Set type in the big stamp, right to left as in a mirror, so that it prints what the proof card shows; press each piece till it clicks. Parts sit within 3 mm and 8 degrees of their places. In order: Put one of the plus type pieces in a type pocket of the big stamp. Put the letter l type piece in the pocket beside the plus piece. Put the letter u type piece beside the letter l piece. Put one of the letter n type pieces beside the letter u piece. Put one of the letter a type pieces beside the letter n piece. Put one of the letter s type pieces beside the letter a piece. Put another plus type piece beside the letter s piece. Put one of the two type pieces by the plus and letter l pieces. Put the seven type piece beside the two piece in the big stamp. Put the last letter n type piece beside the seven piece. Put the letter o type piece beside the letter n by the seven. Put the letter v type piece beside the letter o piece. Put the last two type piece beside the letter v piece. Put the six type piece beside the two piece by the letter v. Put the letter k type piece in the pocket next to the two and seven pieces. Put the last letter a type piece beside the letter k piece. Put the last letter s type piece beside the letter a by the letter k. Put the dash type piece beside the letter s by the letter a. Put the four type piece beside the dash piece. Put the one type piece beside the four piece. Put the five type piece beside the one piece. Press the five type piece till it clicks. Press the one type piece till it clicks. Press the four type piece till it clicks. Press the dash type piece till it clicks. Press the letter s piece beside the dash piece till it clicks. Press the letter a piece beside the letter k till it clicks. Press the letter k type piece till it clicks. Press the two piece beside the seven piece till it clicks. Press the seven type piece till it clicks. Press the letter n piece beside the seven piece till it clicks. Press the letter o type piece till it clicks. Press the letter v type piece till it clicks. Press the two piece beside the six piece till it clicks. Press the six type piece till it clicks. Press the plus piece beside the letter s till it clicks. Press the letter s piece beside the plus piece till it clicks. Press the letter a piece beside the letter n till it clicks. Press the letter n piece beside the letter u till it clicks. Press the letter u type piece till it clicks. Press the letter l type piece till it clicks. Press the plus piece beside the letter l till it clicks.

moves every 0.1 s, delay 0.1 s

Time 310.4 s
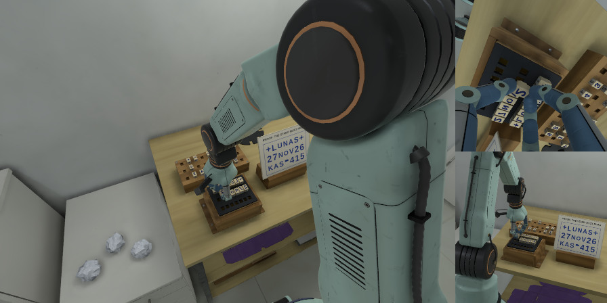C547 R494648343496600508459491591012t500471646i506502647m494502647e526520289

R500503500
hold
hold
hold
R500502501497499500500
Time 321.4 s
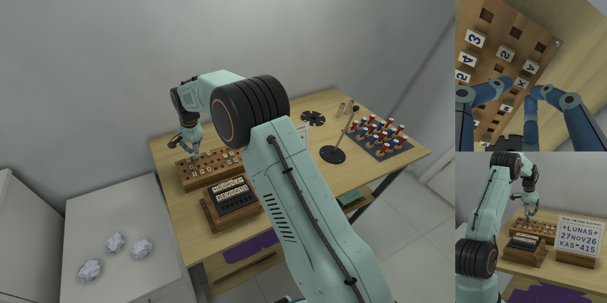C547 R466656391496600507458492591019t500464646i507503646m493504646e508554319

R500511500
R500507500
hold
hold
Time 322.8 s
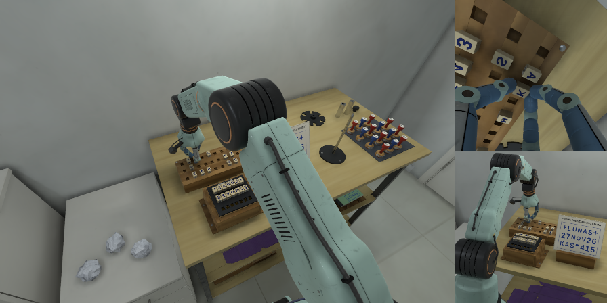C547 R466659391496600508458491591012t500470646i506502647m495502647e508556320

R501485499t500508497
R504478496
R510473491
R519476481
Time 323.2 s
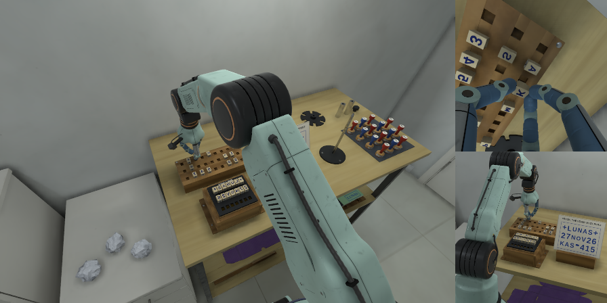C547 R467653390496600508458491590012t500470646i506502647m495502647e509552318

R528483473
R532491469
R534497468
R534500468499500499500
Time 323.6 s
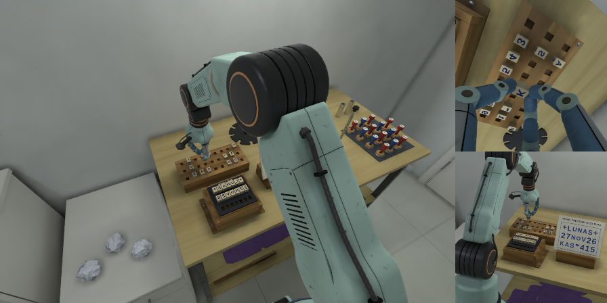C547 R478645380496600508458491590012t500470646i506502647m495502647e516538309

R534500467
R534500467
R535500467
R534500467
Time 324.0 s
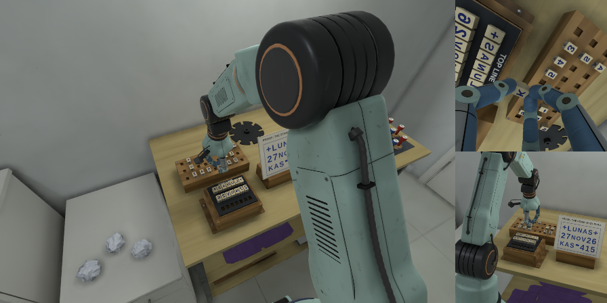C547 R495645363496600508458491590012t500470646i506502647m495502647e526525297

R534500468
R534500468
R533501469
R525506476
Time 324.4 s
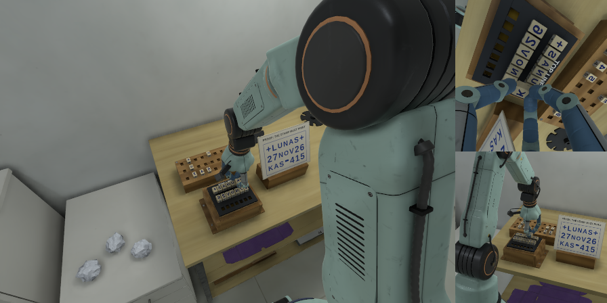C547 R508645351496600508458491590012t500470646i506502647m495502647e532519290

R516511484
R508511493
R502507498499501500500
hold
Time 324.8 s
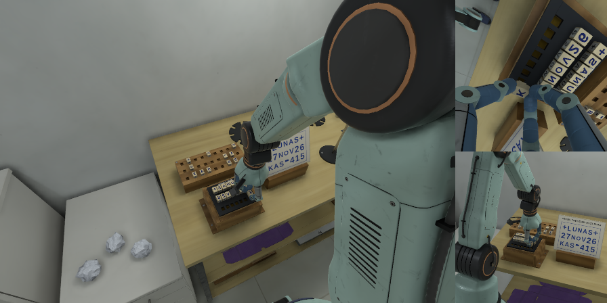C547 R516649343496600508459491591012t500470646i506502647m495502647e534518288

R500501500
hold
hold
R500502501501499499500
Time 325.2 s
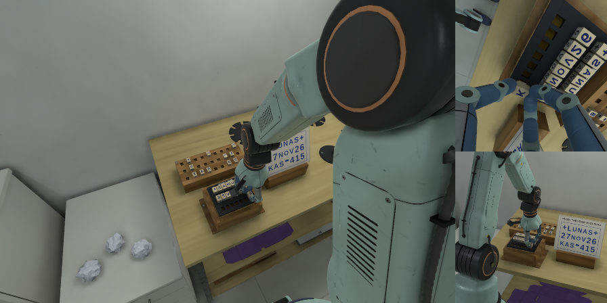C547 R516650343496600507459492591012t500470646i506502647m495502647e534518288

R500504501
R500504500501499500500
R501503500
R501503500
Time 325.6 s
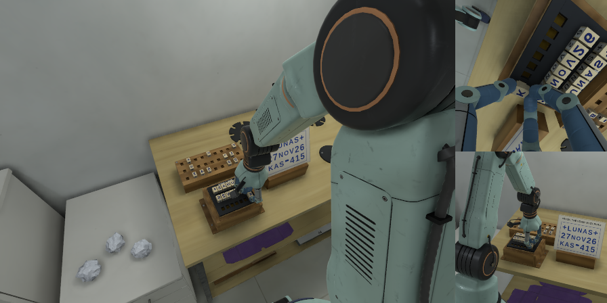C547 R516651344497600508458491590012t500470646i506502647m495502647e534518289

R500503500
hold
R500501500
hold
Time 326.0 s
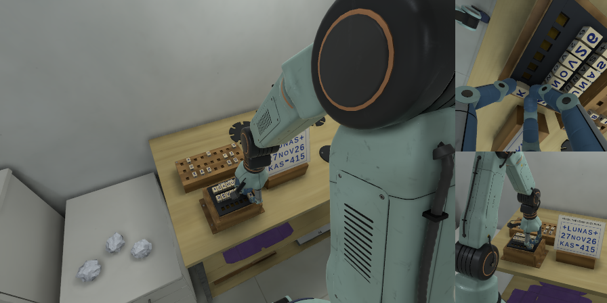C547 R516652344497600508458491590012t500471646i506502647m495502647e534519289

hold
Rt500494500i501502500m498502500
Rt500495500
Rt500495500m498502500
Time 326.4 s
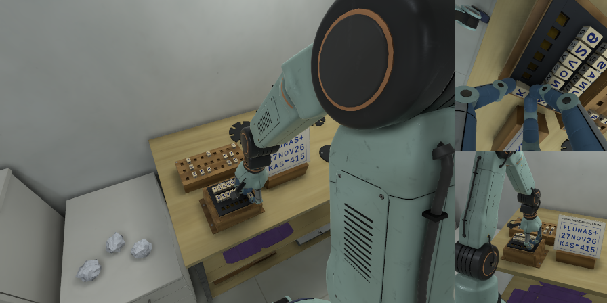C547 R516652344497600508458491590017t500467646i507503647m493503647e534519289

Ri499501499m500501499
hold
Rm501500499
Ri498500499m502499499
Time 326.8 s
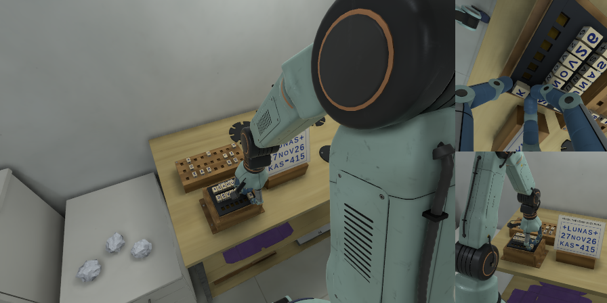C547 R516652344497600508458491590019t500465646i507504647m493504647e534519289

Rt500500501
hold
Rm502500499
hold
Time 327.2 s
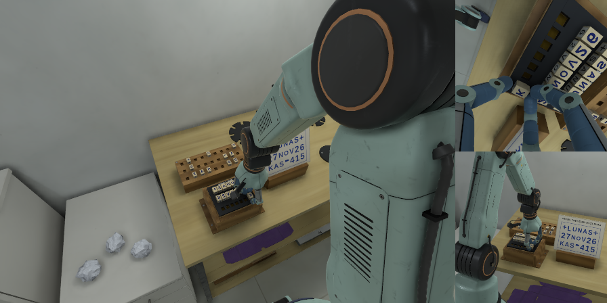C547 R516652344497600508458491590018t500464647i507503647m493503647e534519289

hold
hold
R500495500
R499489501
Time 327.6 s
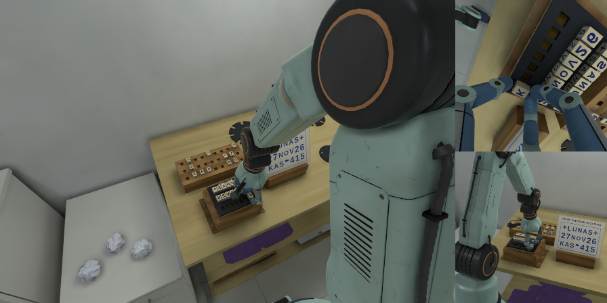C547 R516651344497600508458491590018t500464647i507504647m493503646e534518289

R495487504
R488488510
R475493519
R465498527
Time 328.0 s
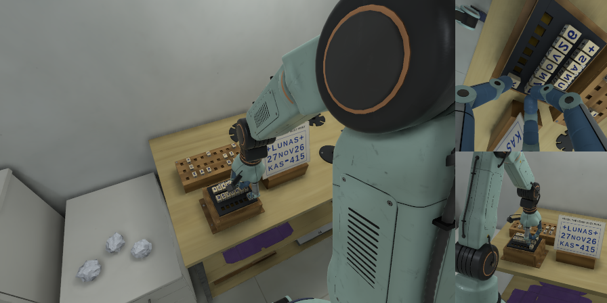C547 R510646348497600508458491590018t500464647i507504647m493503646e532519289

R461500532
R461500532
R460500531
R460500531
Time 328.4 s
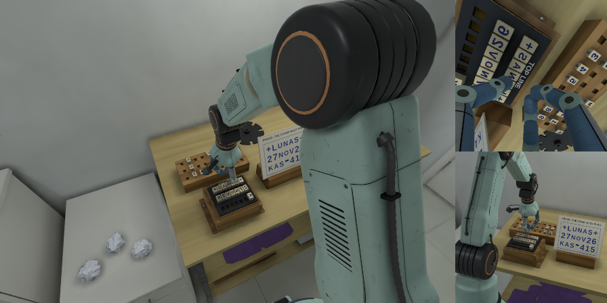C547 R495646360497600508458492590018t500464647i507504647m493503646e526524296

R461500531
R462500531
R461500531
R462501531500500501500
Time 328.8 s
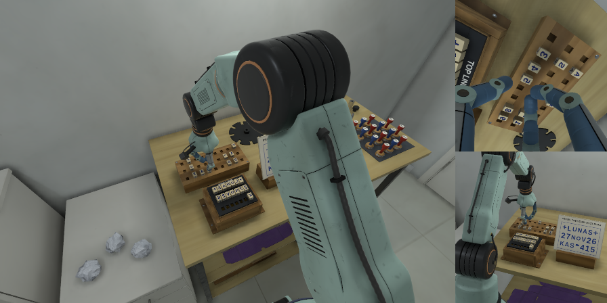C547 R478646374497600508458492590018t500464647i507504647m493503646e517534305

R462506531
R465512529
R474519521
R485524512
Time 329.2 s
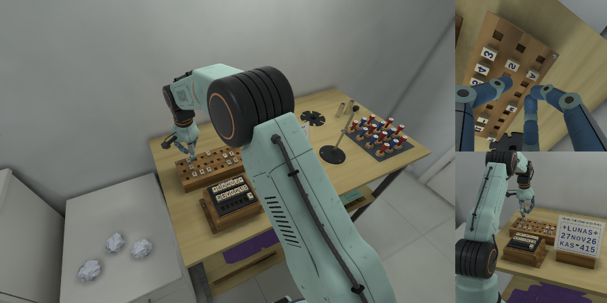C547 R461651387497600507458492590018t500465647i507504647m493503646e507552316

R493522505
R498516502
R500510500
R501507500
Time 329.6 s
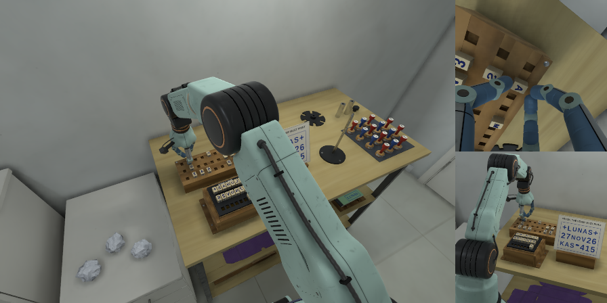C547 R459659389496600508458492590018t500465647i507504647m493503646e504557319

hold
R500501500
Rt500499499
hold
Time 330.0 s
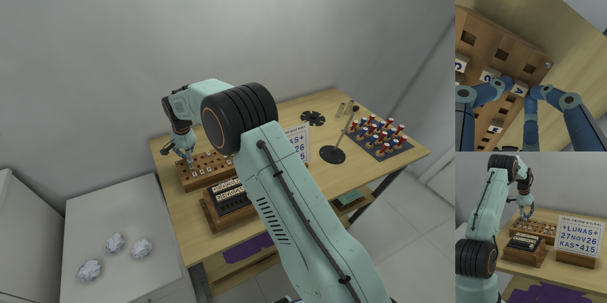C547 R459660389496600508458491590018t500465647i507504647m493503646e504558319

hold
Rt500499499
Rt500499500
R501500499t500503501i497498500m503499500
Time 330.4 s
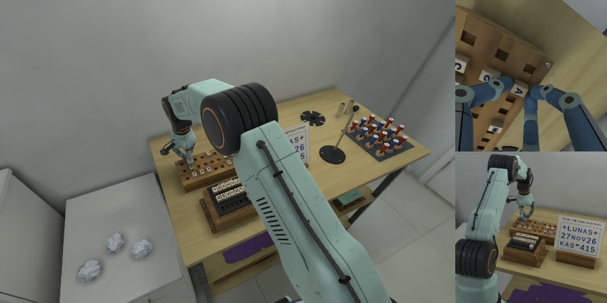C547 R459660389496600508458491590018t500464645i507504647m493503646e504558319

R501500498
R501500497t500503501
Rt500504500i497499499m503499499
Rt500505500
